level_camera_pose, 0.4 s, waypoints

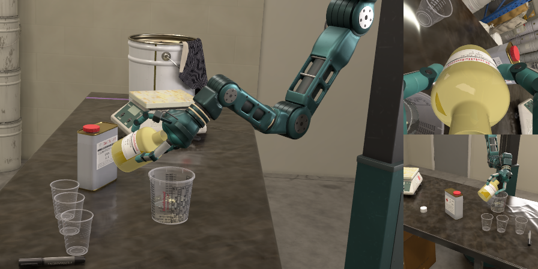R -117 472 1549, -76 54 37, 14 -42 90, 76, tips 0 -46 152, 39 23 152, -41 24 152. Camera 648, 1 27 96, 100 -5 0
R471618637424554537514458590076t500500500i500500500m500500500

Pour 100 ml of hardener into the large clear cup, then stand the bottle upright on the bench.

R471618637424553537514457589061t500536488i459476480m543475480
